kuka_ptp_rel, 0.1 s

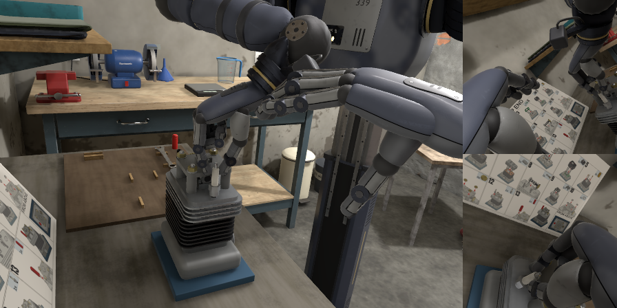R joints 87 3 -100 90 56 -107 130, 528 9 1070, 5 -4 -100, 71 -71 6, 2, tips 11 34 124, 16 57 125, 7 45 63, -10 43 56, -22 41 51. L joints 52 36 -27 64 120 -87 -74, 593 196 1165, 3 -65 -76, -4 76 -65, 96, tips 15 12 123, 21 -106 124, 4 -107 125, -13 -107 121, -28 -103 103. Torso joints 837. Base. Camera 895 335 1286, -72 -58 -36, -65 76 7

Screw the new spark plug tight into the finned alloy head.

R: GRIP(5.4)
